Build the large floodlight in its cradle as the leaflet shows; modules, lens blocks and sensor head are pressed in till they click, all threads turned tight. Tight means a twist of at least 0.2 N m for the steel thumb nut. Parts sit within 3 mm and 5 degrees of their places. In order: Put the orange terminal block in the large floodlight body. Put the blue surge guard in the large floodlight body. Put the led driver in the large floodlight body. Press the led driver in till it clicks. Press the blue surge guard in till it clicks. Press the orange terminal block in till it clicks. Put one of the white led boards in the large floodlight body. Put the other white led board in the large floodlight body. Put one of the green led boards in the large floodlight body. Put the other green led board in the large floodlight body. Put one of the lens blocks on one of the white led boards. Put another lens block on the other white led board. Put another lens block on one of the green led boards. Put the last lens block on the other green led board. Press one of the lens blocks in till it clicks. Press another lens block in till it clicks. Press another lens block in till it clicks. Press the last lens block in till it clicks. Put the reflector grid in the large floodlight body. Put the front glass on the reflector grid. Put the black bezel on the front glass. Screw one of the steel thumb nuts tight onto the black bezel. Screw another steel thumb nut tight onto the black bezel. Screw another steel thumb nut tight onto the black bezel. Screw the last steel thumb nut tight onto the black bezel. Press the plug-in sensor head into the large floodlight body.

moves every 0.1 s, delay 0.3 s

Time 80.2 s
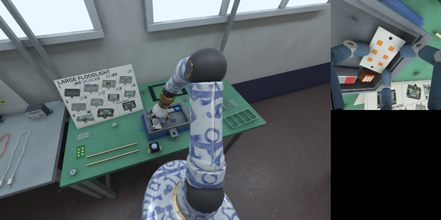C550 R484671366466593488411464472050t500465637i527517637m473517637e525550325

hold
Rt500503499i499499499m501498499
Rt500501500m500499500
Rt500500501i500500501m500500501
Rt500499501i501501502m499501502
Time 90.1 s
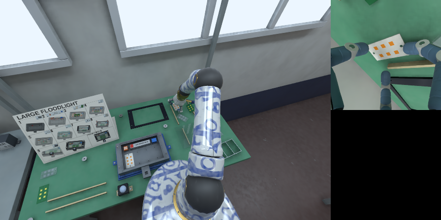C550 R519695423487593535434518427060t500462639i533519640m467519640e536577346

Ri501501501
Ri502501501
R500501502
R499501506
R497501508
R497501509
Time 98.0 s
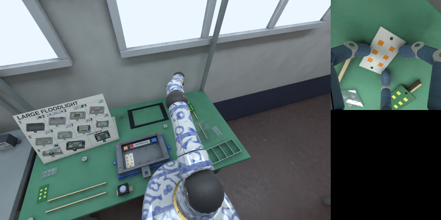C550 R520701433498600504594500533050t500466637i526515637m471517636e512611354

R500502501
R500496500
R499487497t500505495i498499496m505495495
R496478486501500499500t500504495m503496496
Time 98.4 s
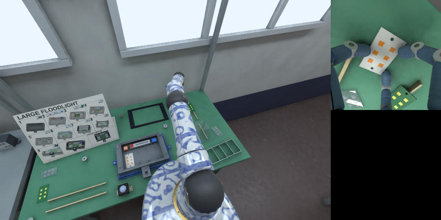C550 R520701433498600503594501533049t500466636i525514635m471518636e512611354

R492475474501500498500m503499497
R488476461501501497500t500499501i502501500m499502500
R488481461501501497500t500499501m498502501
R493490478t500499501
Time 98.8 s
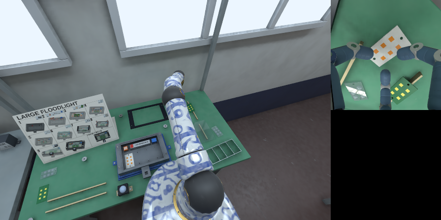C550 R519695428499600505594500533040t500471632i523513632m476513632e508603352

R499497494499500499500
hold
R500500500
hold
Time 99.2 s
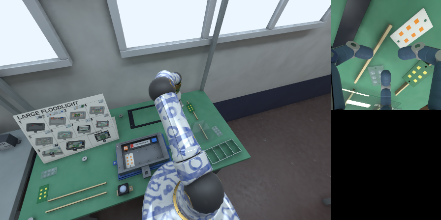C550 R515688416502600506594496533043t500470633i525514632m474515632e497585344

B501498500
B505490500
B509479500
R502500501 B511474500
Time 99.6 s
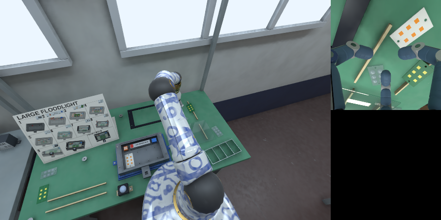C550 R515689416502600505594496533043t500470633i525514632m474515633e497585344

B509479500
hold
hold
hold
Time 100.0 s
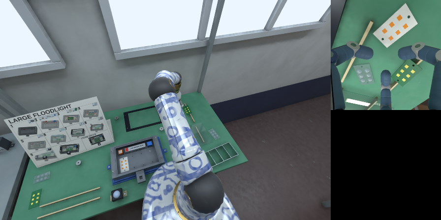C550 R515689416502600505594496533043t500470633i525514632m474515633e495585343

hold
hold
hold
R499500505500501500500t500499500i501501500
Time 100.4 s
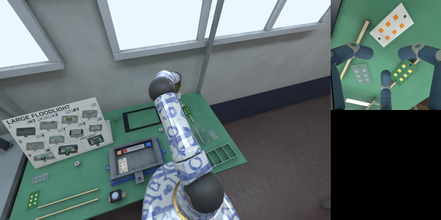C550 R515688416502600505594496533043t500470633i525514632m474515633e497585344

R498501510499504501500t500495503i506504505m495503505
R497502510499510501500t500491508i508505508m492505508
R497502509498515502500t500493507
R497501508498517502500i504502504m496502504
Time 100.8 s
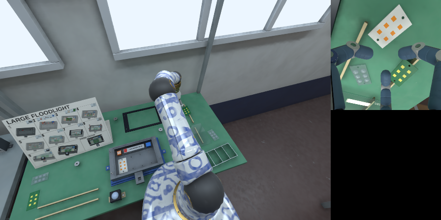C550 R515688418502600505595496531044t500470633i526515632m474515633e497586344

R499502508498516502500
R499502507498512501500
R498501507499507501500
R499500504500504501500
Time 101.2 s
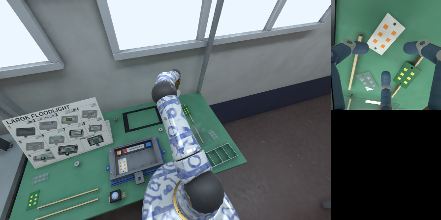C550 R514689421501600502600499510061t500462640i534520640m466520640e499592347

R500500501t500499500
R500500500500500500500
Rt500499501
hold
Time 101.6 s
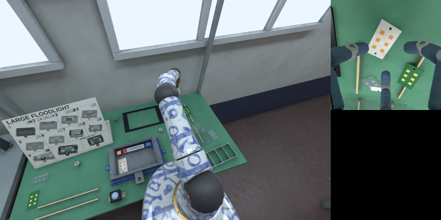C550 R513690424500600500600500499062t500462640i534520640m466519641e501597349

R500501500
R500507501
R500514501
R500518501
R501520501500500501500
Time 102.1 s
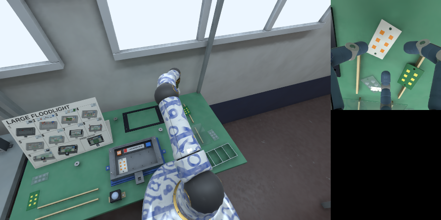C550 R513690424500600500600500499062t500461641i534520640m466519641e501597349

R501517500
R501511500
R500505500
hold
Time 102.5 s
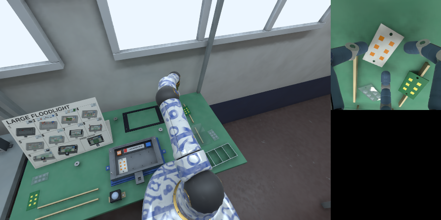C550 R513697424499600500600501499062t500461641i534520640m466519641e502602351

hold
R500504500t500503497i498499499m502499499
R500506500t500504499i495497499m505497499
Rt500506498i493496498m507496498
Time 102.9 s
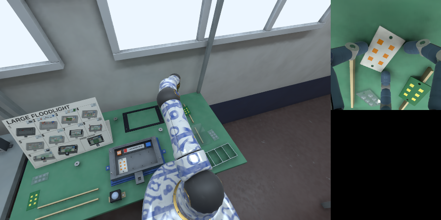C550 R513700424499600500600501499062t500461641i534520640m466519640e503604351

hold
hold
Ri498499499
Rt500502499m503498499
